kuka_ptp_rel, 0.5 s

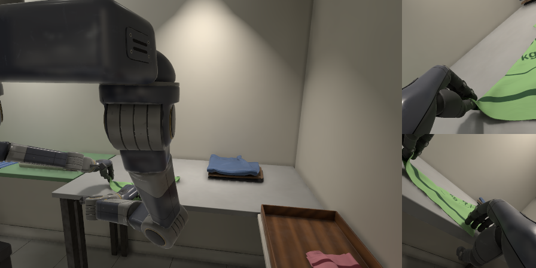R joints -15 25 -64 63 -55 -72 99, 512 80 776, 61 -7 -79, 79 -4 61, 44, tips 15 17 124, 21 76 126, 4 76 125, -13 76 122, -28 79 109. L joints 61 62 -111 83 -7 -30 84, 611 268 821, 41 0 -91, -91 1 -41, 0, tips 13 -43 125, 21 -52 126, 5 -50 126, -13 -47 121, -28 -49 109. Torso joints 581. Base. Camera -263 -401 1259, 95 24 -21, 25 -97 2

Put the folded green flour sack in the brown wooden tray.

R: PTP_REL {A1 -0.12, A2 0.01, A3 -0.10, A4 -0.65, A5 -0.22, A6 0.41, A7 0.61}
R: GRIP(43.9)
L: PTP_REL {A1 -0.05, A2 0.01, A3 0.01, A4 -0.09, A5 0.04, A6 0.05, A7 0.00}
